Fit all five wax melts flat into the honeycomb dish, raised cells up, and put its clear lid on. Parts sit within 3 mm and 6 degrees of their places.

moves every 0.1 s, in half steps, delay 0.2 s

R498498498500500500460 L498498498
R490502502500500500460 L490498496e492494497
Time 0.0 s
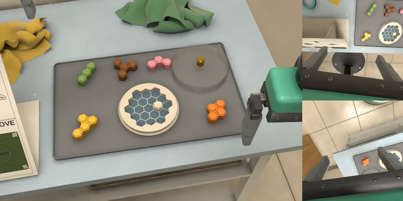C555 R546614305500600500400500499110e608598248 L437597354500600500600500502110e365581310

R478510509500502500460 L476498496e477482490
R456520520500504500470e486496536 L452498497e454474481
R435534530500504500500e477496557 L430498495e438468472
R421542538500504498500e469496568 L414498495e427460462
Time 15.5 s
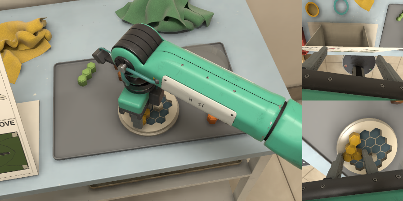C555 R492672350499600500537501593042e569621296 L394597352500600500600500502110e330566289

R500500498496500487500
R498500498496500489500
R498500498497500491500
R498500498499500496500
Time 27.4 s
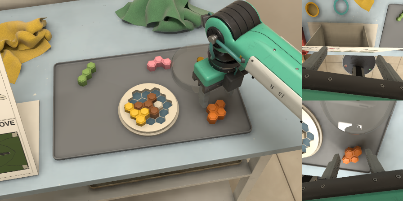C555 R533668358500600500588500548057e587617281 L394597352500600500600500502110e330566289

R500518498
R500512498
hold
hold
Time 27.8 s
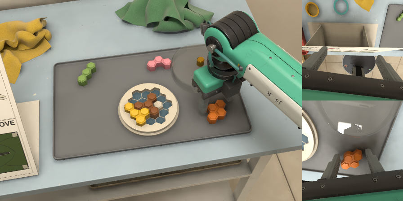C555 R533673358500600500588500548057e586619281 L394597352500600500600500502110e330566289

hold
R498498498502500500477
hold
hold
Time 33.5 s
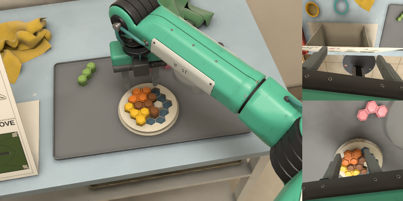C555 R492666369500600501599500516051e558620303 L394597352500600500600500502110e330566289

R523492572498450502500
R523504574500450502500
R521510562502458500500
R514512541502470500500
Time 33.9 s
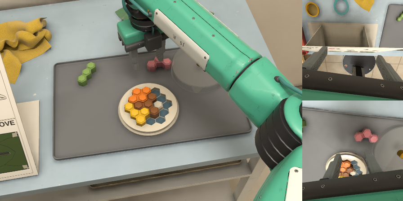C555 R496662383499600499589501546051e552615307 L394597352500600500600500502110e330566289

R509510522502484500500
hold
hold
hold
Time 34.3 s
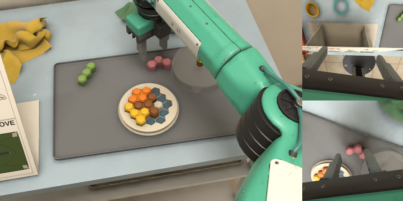C555 R499665391499600500579501562051e545613310 L394597352500600500600500502110e330566289

R500506498500498498506
R500514500
R500522500502498500500
R500526498
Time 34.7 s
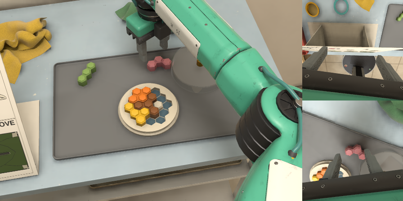C555 R499666391500600500578500563057e545614310 L394597352500600500600500502110e330566289

R501526496
R500522498
R500516498
R500510498
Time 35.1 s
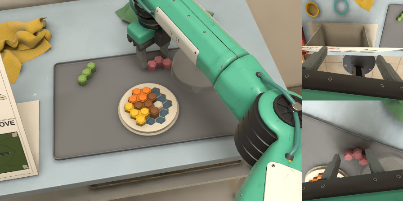C555 R499672391500600501578500563057e545616309 L394597352500600500600500502110e330566289

hold
hold
hold
R501498496500500500477
hold
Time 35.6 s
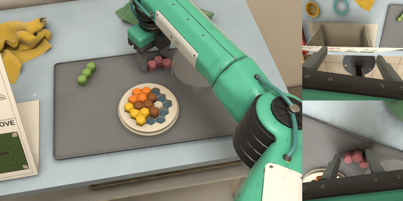C555 R499674391500600501578500563057e544617309 L394597352500600500600500502110e330566289

hold
hold
R500494498
R500488498
R498474498
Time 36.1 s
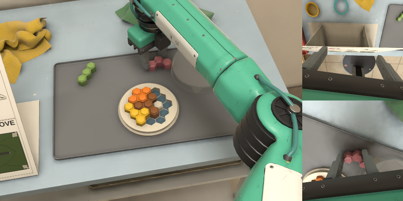C555 R499674391500600501578500563042e544617309 L394597352500600500600500502110e330566289

R500460498
R501456494500508500500
R502460488500520500500
R503470478500536500500
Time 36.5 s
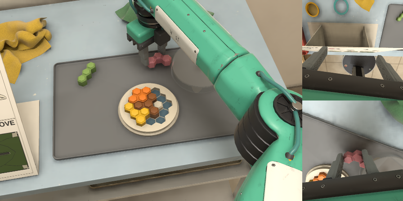C555 R499669391500600501578500563042e545615309 L394597352500600500600500502110e330566289

R507478467500558500500
R509486457498574500500
R509494455498580500500
R507498455498582500500
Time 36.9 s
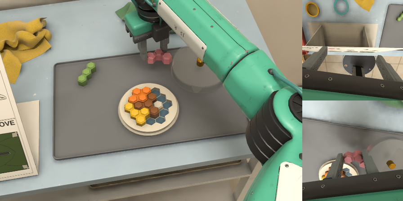C555 R499663387500600501592500539042e550614308 L394597352500600500600500502110e330566289

R507498455498582500500
R507498455498582498500
R507500453498582498500
R507498455500582500500
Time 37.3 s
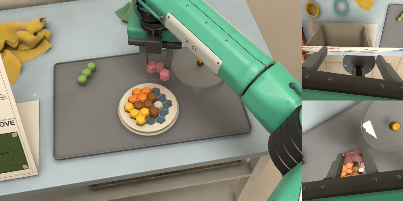C555 R501662378500600501598500479042e558616304 L394597352500600500600500502110e330566289

R507498455500582500500
R507498455498582500500
R507498455498582500500
R507500455498582500500
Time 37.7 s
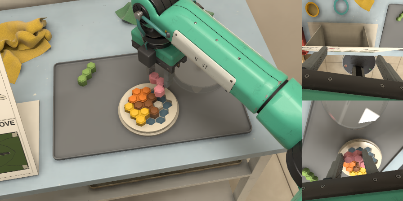C555 R502662368501600500567500426042e564620299 L394597352500600500600500502110e330566289

R507500455500582500500
R507504455500580500500
R506508459498576500500
R505512466498562500500
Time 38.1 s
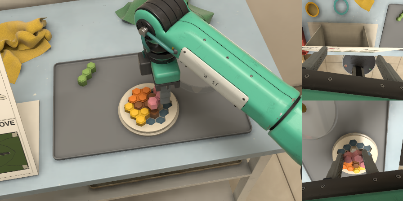C555 R503662358500600500512500401042e570624295 L394597352500600500600500502110e330566289

R504514476500542500500
R500510486500522500500
hold
hold
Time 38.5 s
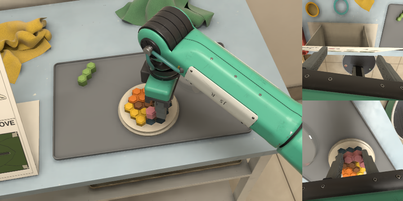C555 R505665351500600500466500406042e573627291 L394597352500600500600500502110e330566289

R500498498500500500500
hold
R500500498
R500502500502500498500
R498506500
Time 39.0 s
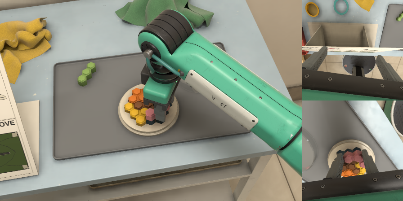C555 R505666350500600499463499407042e573628290 L394597352500600500600500502110e330566289

R498510498
R500512498
R502514498502500500500
R500514498
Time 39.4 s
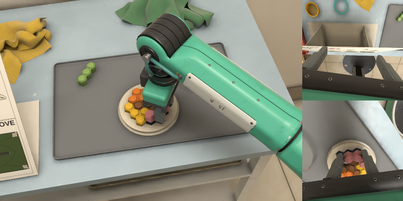C555 R504667350501600500463500407042e573629290 L394597352500600500600500502110e330566289

R498514498
R500512498
R500510498
R500504498
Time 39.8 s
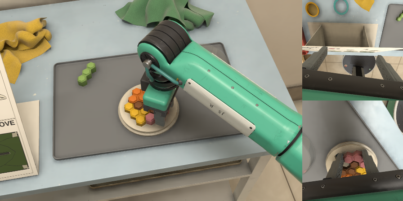C555 R504671350501600501463501407042e573630289 L394597352500600500600500502110e330566289

R500500498
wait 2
R500500498500500500514
R500500498500500500509
hold
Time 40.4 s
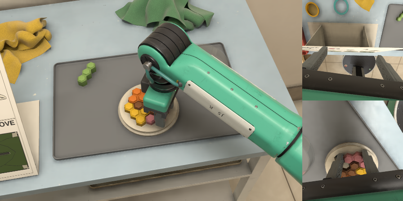C555 R504672350501600501463501407042e573631289 L394597352500600500600500502110e330566289

hold
R500494498
R500488498
R500480498
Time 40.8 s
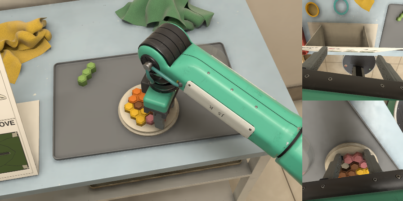C555 R505672350501600501463501407051e573631289 L394597352500600500600500502110e330566289

R500470498
R493462503
R482460509
R462468520
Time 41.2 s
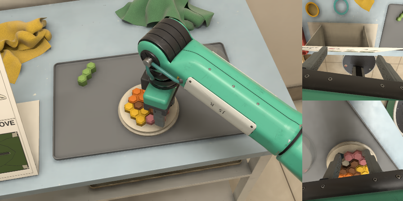C555 R505669350501600501463501407051e573629290 L394597352500600500600500502110e330566289

R442478535500502500500
R428484545
R424492549500502500500
R424496549500502500500
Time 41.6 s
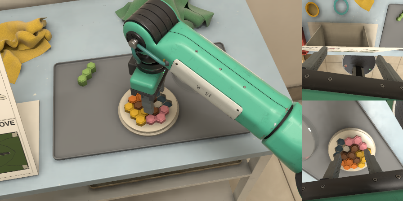C555 R497662356500600501462501407051e566627296 L394597352500600500600500502110e330566289

R424498547502504500500
R424500549
R424502549502502500500
R426504547500502500500
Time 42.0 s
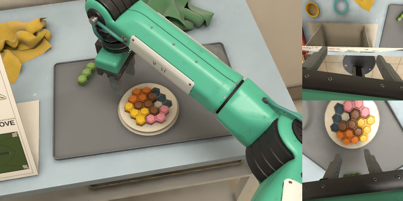C555 R480661367501600500460500408051e548624306 L394597352500600500600500502110e330566289

R430508544
R443512538502502500500
R462514524
R482510511
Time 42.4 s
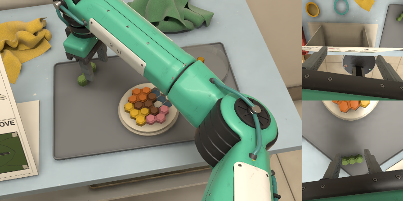C555 R464662378501600500459500409051e529621312 L394597352500600500600500502110e330566289

R493504503
hold
R502498498
hold
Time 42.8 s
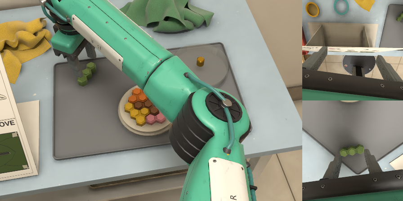C555 R458665382501600500458501409051e521620313 L394597352500600500600500502110e330566289

hold
R504502499502500500528
R504506501
R504508501500500502500
R502508500
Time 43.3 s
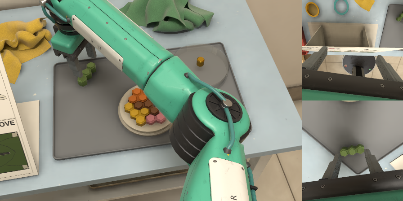C555 R459665382501600501458501409063e521620313 L393597352500600500600500502110e330566289

R502516498
R503524496
R503526496
R502522498
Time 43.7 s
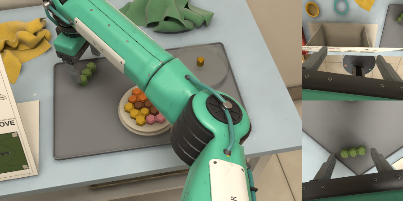C555 R459668382500600501459501409079e521622313 L394597352500600500600500502110e330566289

R500514498
R500510498
hold
hold
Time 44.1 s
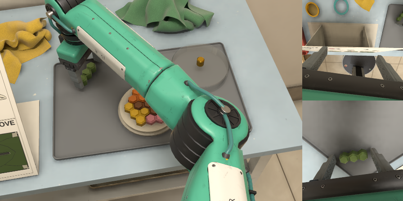C555 R459673382500600501459501409079e521624312 L394597352500600500600500502110e330566289

hold
R502498498500500500477
hold
hold
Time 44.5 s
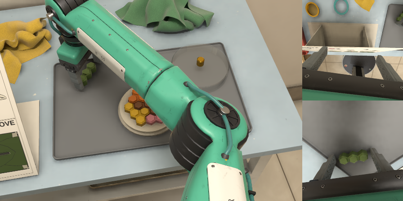C555 R459674382500600501459501409079e521624312 L394597352500600500600500502110e330566289

hold
R501494496
R501486496
R502474498
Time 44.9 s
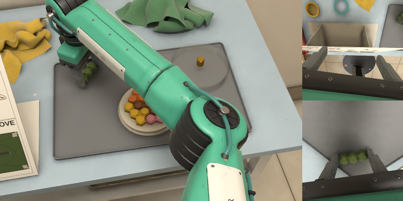C555 R459674382500600501459501409064e521624312 L394597352500600500600500502110e330566289

R502460498
R509456495502494500500
R522460489502486500500
R546470481500472500500
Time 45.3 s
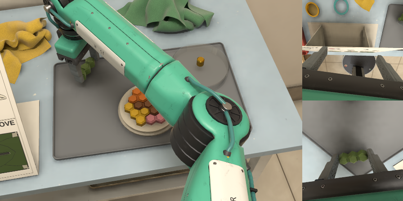C555 R459668382500600501459501409064e521622313 L394597352500600500600500502110e330566289

R569478472500454500500
R586486465500442502500
R593494462498436502500
R593500462498434500500
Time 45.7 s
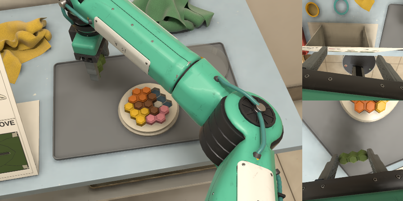C555 R470662378500600502485502401064e533620312 L394597352501600500600499502110e330566289

R593502462500436500500
R591504462500438500500
R586508465500440500500
R569512470500450500500
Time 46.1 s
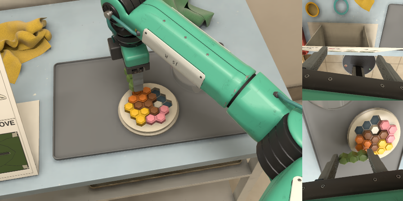C555 R490662370499600502533502406064e554621305 L394597352500600500600500502110e330566289

R548512479500468500500
R524508488500482500500
R509502495
hold
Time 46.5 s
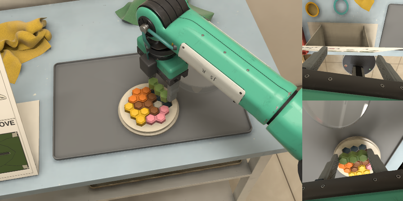C555 R504665364499600501561502421064e567621297 L394597352500600500600500502110e330566289

hold
hold
R500500498498502498500
R500504500499502496500
R498508500
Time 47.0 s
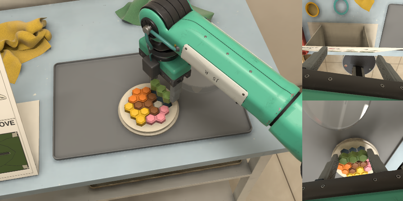C555 R504665364499600501562501422064e568621296 L394597352500600500600500502110e330566289

R498512498
R500516498
R500516498
R500516498
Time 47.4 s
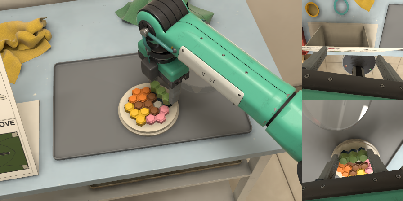C555 R504668364501600500562500421064e567622297 L394597352500600500600500502110e330566289

R500514498
R500510498
R498506498
hold
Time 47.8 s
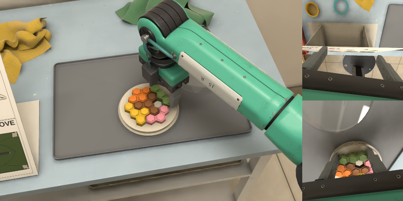C555 R504672364501600500562500421064e567624296 L394597352500600500600500502110e330566289

hold
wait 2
R500500498500500500514
R500500498500500500509
R500498498
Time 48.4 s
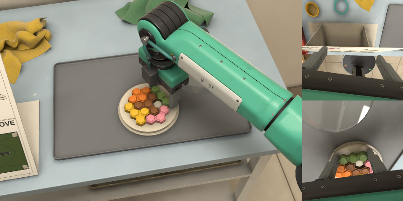C555 R504672364501600500562500421064e567624296 L394597352500600500600500502110e330566289

hold
R500494498
R500488498
R500480498
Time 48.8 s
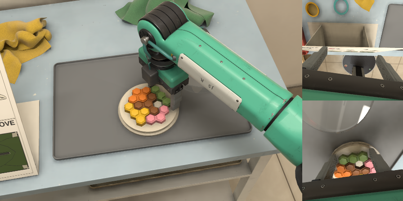C555 R504672364501600500562500421073e567624296 L394597352500600500600500502110e330566289

R500470498
R507462505
R518456515
R537460534
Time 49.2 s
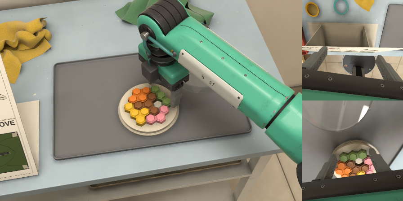C555 R504669364500600500562500421073e568623296 L394597352500600500600500502110e330566289

R560470556
R573482566
R574490568502500500500
R562496556
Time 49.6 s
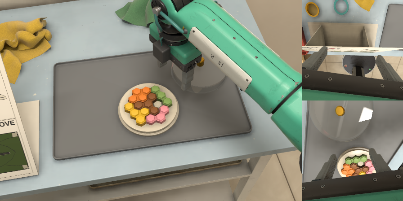C555 R512661372501600500562500421073e567618298 L394597352500600500600500502110e330566289

R543498537
R523500520
hold
hold
